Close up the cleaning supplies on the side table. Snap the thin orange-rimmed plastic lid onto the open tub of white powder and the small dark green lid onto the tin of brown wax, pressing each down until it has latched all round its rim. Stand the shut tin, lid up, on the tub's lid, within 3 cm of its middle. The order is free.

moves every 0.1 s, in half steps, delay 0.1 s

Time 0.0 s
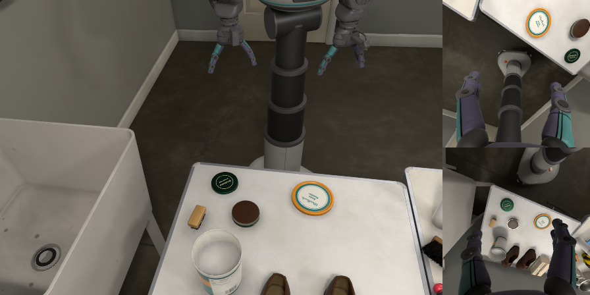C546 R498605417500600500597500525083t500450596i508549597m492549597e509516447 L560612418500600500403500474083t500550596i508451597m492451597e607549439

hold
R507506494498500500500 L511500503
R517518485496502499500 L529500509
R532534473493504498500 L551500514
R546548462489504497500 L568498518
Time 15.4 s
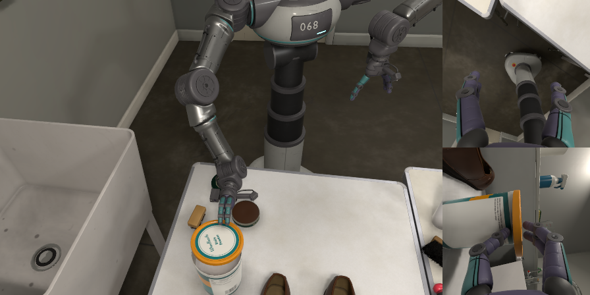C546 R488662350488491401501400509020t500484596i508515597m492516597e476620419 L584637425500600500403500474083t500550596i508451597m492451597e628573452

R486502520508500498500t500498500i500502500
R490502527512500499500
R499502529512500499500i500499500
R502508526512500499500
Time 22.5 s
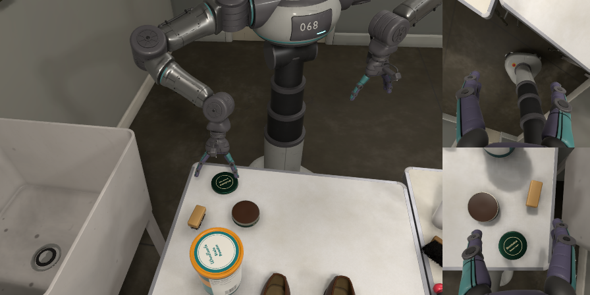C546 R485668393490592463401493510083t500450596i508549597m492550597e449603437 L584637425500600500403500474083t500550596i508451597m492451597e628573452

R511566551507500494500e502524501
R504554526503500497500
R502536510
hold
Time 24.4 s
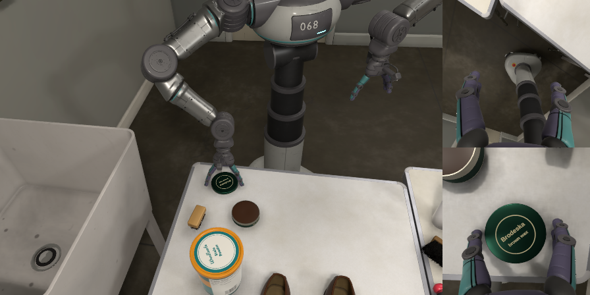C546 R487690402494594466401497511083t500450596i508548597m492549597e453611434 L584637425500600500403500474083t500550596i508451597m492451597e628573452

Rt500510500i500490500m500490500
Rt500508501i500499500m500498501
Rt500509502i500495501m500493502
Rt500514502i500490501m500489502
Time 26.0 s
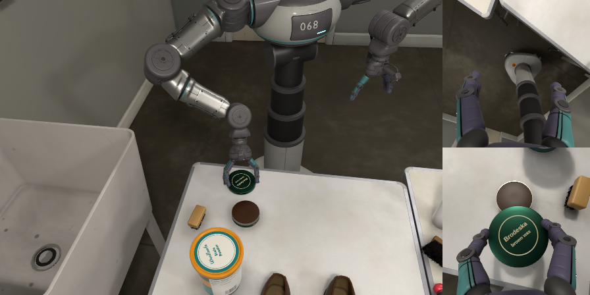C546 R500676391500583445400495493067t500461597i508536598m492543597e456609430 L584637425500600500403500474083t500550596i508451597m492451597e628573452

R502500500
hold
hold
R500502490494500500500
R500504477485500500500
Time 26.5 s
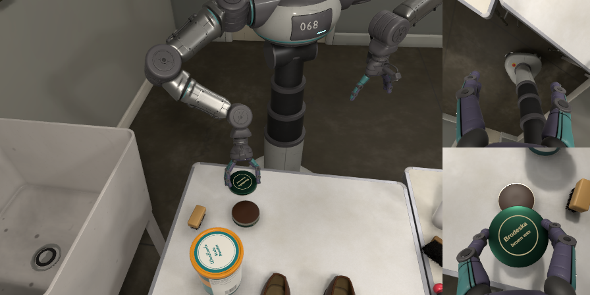C546 R500676390500582443400495492067t500461597i508536598m492543597e456610429 L584637425500600500403500474083t500550596i508451597m492451597e628573452

R503506462477500500500e510522498
R503508454473500499500e513522495
R503512456473500499500e516522492
R503514462477498498500
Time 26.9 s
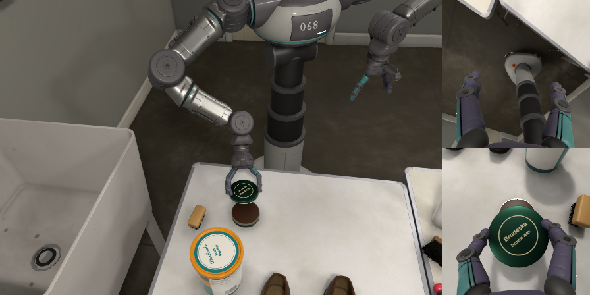C546 R501677383501573432400494493067t500461597i508536598m492543597e458613429 L584637425500600500403500474083t500550596i508451597m492451597e628573452

R502518475485498498500
R501522487492500500500i500496500m500482501
R501522496
R500516498
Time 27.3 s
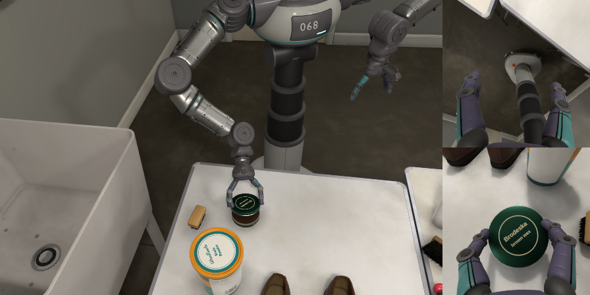C546 R501681377502564423400494493067t500461597i508536598m492543597e462618427 L584637425500600500403500474083t500550596i508451597m492451597e628573452

R499508494
R500502490
R500500490
R500500490502500500500
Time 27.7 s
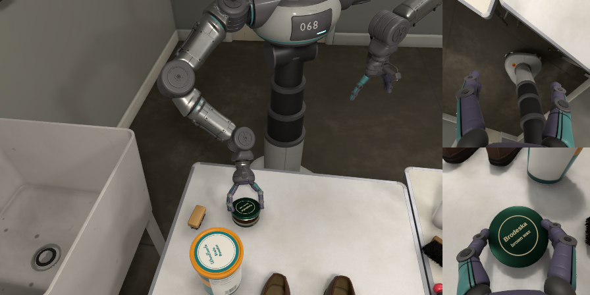C546 R501683375502564423400494493067t500461597i508536598m492543597e463619427 L584637425500600500403500474083t500550596i508451597m492451597e628573452

R500502490510500500500
R500504490518500499500
R502506491525500500500
R500508492527500499500
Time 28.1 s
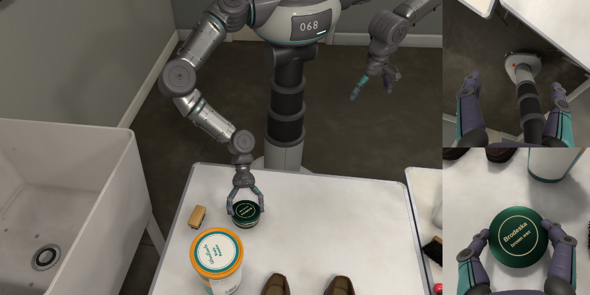C546 R501684373502571430400495493067t500461597i508536598m492543596e465617424 L584637425500600500403500474083t500550596i508451597m492451597e628573452

R500508494523500500500
R501506496515500500500
R501504498508500500500
R500500500m500481502
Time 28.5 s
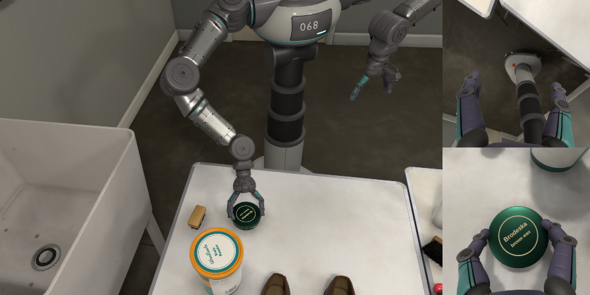C546 R501686372502580440400496492067t500461597i508536598m492543596e466615422 L584637425500600500403500474083t500550596i508451597m492451597e628573452

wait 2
Rt500510500i500497500m500486502
Rt500503500i500499500m500495501
Rt500499500i500501500m500501500
hold
Ri500502500m500501500
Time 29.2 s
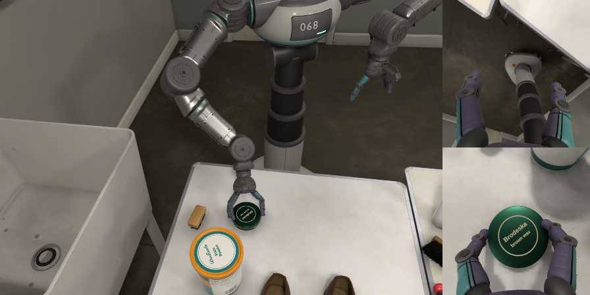C546 R501686372502581441400496492070t500459596i508536597m492545596e466615422 L584637425500600500403500474083t500550596i508451597m492451597e628573452

Rt500500501i500502500m500501500
Rt500497500i500504500m500503500
Rt500493500i500511500m500505500
Rt500492499i500515498
Ri500513497m500502500
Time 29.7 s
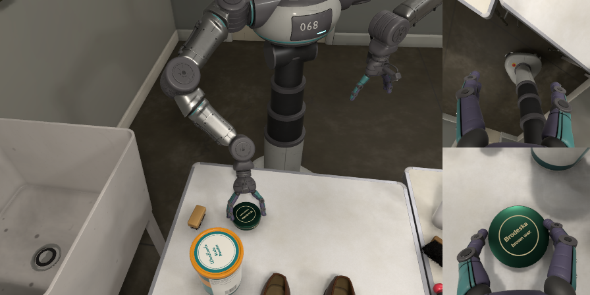C546 R501686372502581441400496492077t500456597i508541598m492548596e466615422 L584637425500600500403500474083t500550596i508451597m492451597e628573452

Ri500504499
Ri500499501m500499501
R500496500
R498478500500500502500
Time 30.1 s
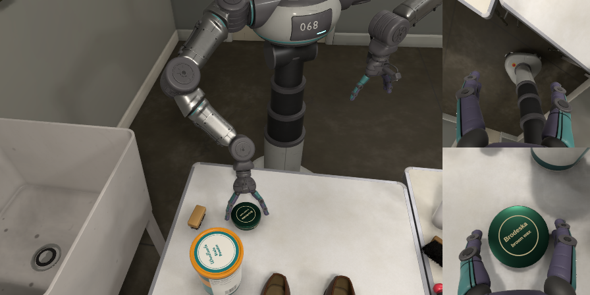C546 R501686372502581441400496492083t500450596i508551596m492550596e466615422 L584637425500600500403500474083t500550596i508451597m492451597e628573452

R496460501501502504500i500499500
R488462501505504513500
R476474502511508526500
R469482501514510532500e506486492
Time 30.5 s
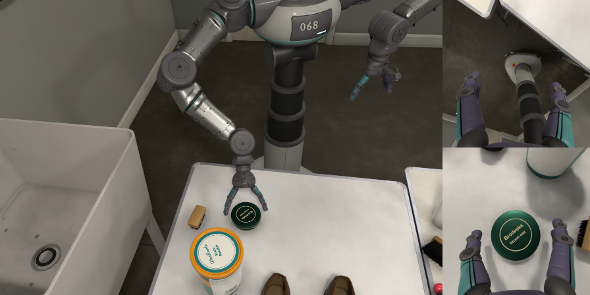C546 R500680372497582443401492493083t500450596i508549597m492549597e465611422 L584637425500600500403500474083t500550596i508451597m492451597e628573452

R469484501515510533500e510492491
R472486503514508532500
R476488502513508528500
R480492501509508520500
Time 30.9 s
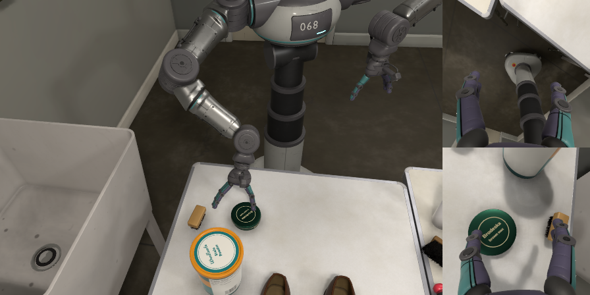C546 R493676373474584452405469498083t500450596i508550597m492549597e467609420 L584637425500600500403500474083t500550596i508451597m492451597e628573452

R488494501505504513500
R494498500502502508500
hold
hold
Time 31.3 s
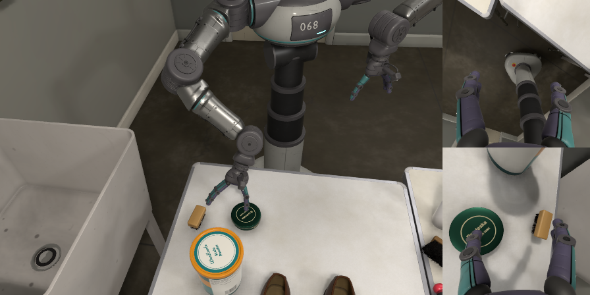C546 R490675373462582458409458500083t500450596i508550597m492549597e469608418 L584637425500600500403500474083t500550596i508451597m492451597e628573452

R500498502
hold
hold
R500514500
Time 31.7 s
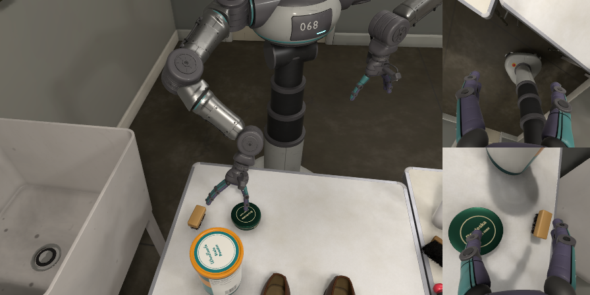C546 R490675373462582458409458500083t500450596i508550597m492549597e469608418 L584637425500600500403500474083t500550596i508451597m492451597e628573452

R498526499
R500524500
R500518500
R500514500
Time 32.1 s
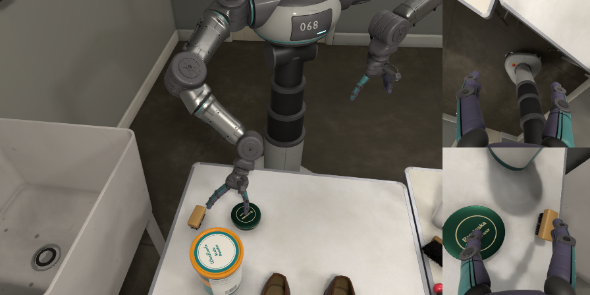C546 R490679373462582458409458500083t500450596i508550597m492549597e471610418 L584637425500600500403500474083t500550596i508451597m492451597e628573452

R498518500t500499500
hold
R496518501
Rt500497499
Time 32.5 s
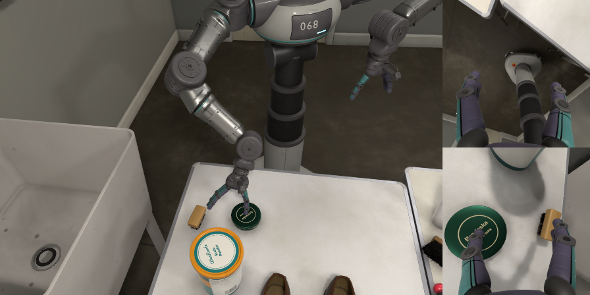C546 R490679373465583457408461500083t500452597i508550597m492549597e470610418 L584637425500600500403500474083t500550596i508451597m492451597e628573452

Rt500496499
R496514499
R496494501501500506500t500495498
R500478500499498504500t500495497
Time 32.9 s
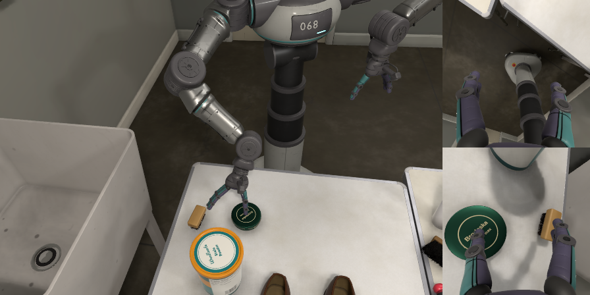C546 R490679373465583457408461500083t500452597i508550597m492549597e470610418 L584637425500600500403500474083t500550596i508451597m492451597e628573452

R512480499492496492500
R523498500486492479500t500501500
R527512501482490471500
R529516499482490469500
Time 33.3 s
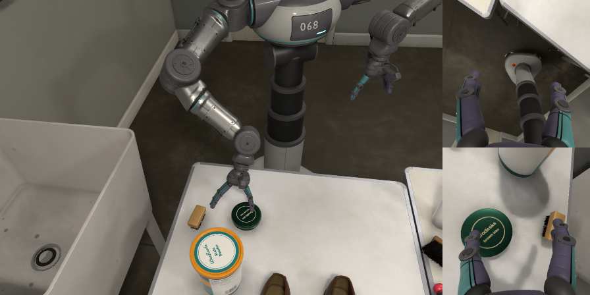C546 R493678373475583450404471498083t500449595i508550597m492549597e468609419 L584637425500600500403500474083t500550596i508451597m492451597e628573452

R529516499482490471500
R527516501483490473500
R519512501489492480500
R511508501493496487500
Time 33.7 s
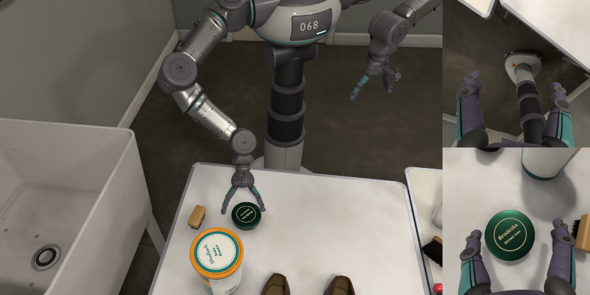C546 R500681373497579439401492493083t500449596i508550597m492549597e465612422 L584637425500600500403500474083t500550596i508451597m492451597e628573452

R504504501496498493500
hold
hold
hold
R502514500
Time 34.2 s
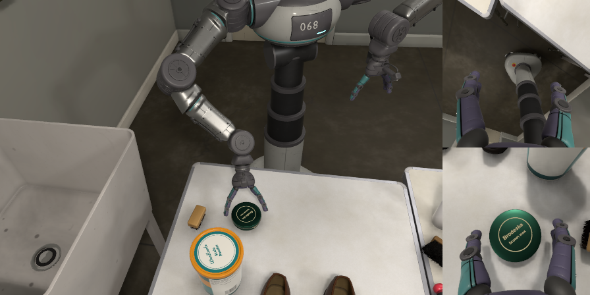C546 R500682373501578437400495492083t500450596i508550597m492549597e464613423 L584637425500600500403500474083t500550596i508451597m492451597e628573452

R502528500
R502532500
R502528500
R500516500
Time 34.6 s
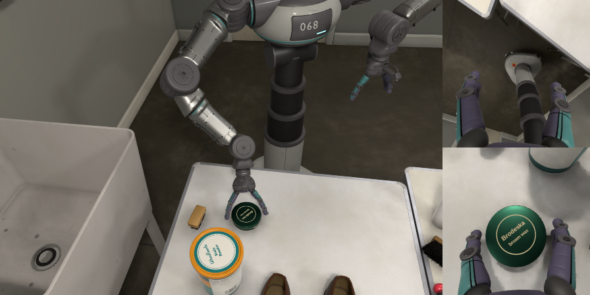C546 R501687372501578437400495492083t500450596i508550597m492549597e467616422 L584637425500600500403500474083t500550596i508451597m492451597e628573452

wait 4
Rt500502500i500498500m500498500
Rt500506500i500494500m500495500
Rt500509500i500491500m500492500
Rt500511500i500490500m500490499
